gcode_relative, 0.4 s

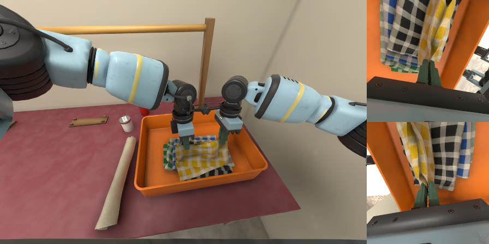R 487 -151 922, -21 3 -98, 97 16 -20, 6. L 464 -11 922, -19 -9 -98, -97 -15 21, 3. Base. Head 0 45. Camera 194 0 1316, 71 0 -70, 0 -100 0

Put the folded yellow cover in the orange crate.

T1 G91 G1 X23.6 Y4.3 Z-26.4 A-0.7 B3.8 C0.0 S4.4
T2 G91 G1 X22.6 Y2.8 Z-26.5 A-0.5 B3.6 C0.0 S0.0
